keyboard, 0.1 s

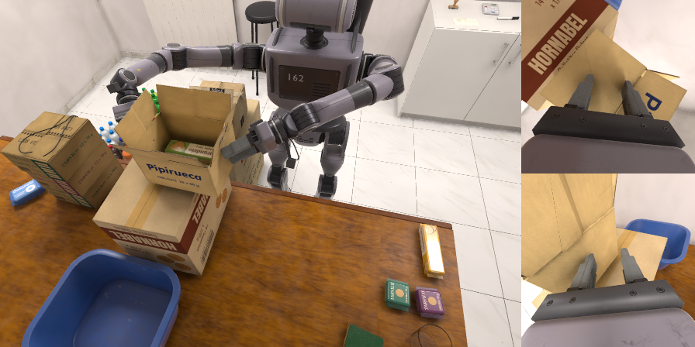R -367 576 569, 34 36 -87, -93 -1 -37, 45. L -111 565 498, -91 29 -28, -14 -88 -46, 53. Camera 970, -5 79 61, 100 6 0

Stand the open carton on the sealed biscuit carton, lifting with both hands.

R> a14 f1 w3 k1 e1 z3 L> a15 w2 x1
